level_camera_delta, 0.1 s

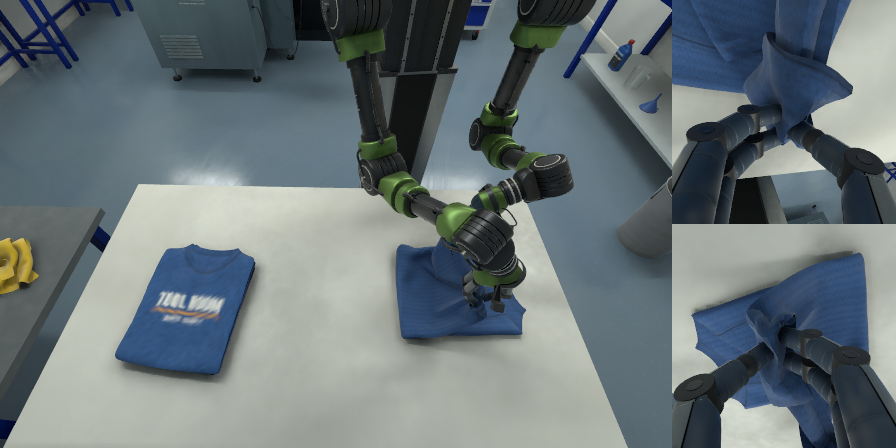R 322 691 293, -1 100 -1, -98 -1 20, 3, tips 0 -16 144, 12 4 147, -12 4 147. L 323 693 484, -38 92 1, -91 -37 -20, 0, tips 0 10 144, 12 -8 145, -12 -6 146. Base. Camera 1677, 0 81 58, 100 0 0

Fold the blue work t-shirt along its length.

R515512500499500502497t500517493i500485492m500485492 L515513500499499502500t500484492i500512495m500514494 B500500500
